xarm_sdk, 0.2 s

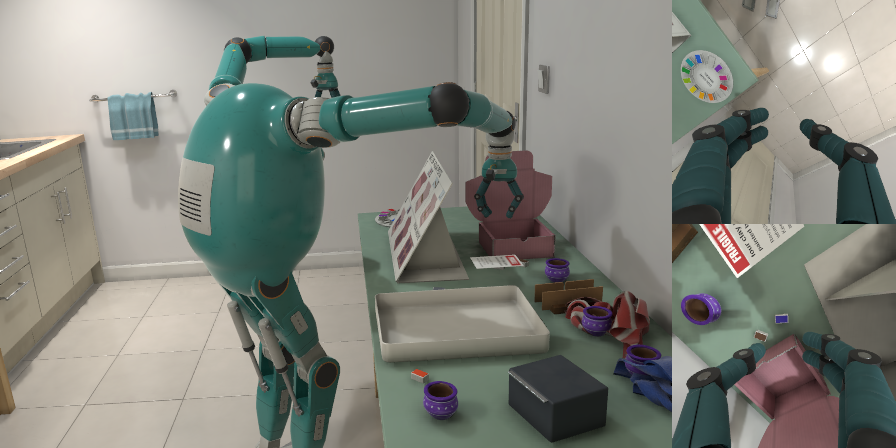R 424 -471 161, -1 0 -100, -37 93 1, 41, tips 0 -30 145, 12 28 146, -12 29 147. L 500 328 359, 0 0 -100, -24 97 0, 34, tips 0 26 145, 12 -25 147, -12 -25 147. Base. Camera -893 -1449 660, 59 75 -30, 77 -63 -7
right.set_servo_cartesian([424.4, -471.4, 161.0, 179.6, -0.4, -158.2])
right.set_gripper_position(276)
right.move_thumb(0.0, -29.6, 145.4)
right.move_index(11.5, 28.5, 146.1)
right.move_middle(-11.5, 28.5, 146.5)
left.set_servo_cartesian([500.2, 328.1, 359.1, 179.9, -0.2, -166.2])
left.set_gripper_position(232)
left.move_thumb(0.0, 26.4, 145.4)
left.move_index(11.5, -24.9, 146.9)
left.move_middle(-11.5, -25.5, 146.7)
base.move(0.0, 0.0, 0.0)

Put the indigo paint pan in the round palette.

right.set_servo_cartesian([424.1, -476.3, 102.9, 179.5, -0.3, -158.5])
right.move_thumb(0.0, -29.2, 145.3)
right.move_index(11.5, 28.6, 146.0)
right.move_middle(-11.5, 29.0, 146.4)
left.set_servo_cartesian([500.2, 328.0, 358.7, 179.9, -0.3, -166.2])
left.set_gripper_position(234)
left.move_index(11.5, -25.6, 147.0)
left.move_middle(-11.5, -25.0, 146.6)
base.move(-0.1, -0.1, 0.0)
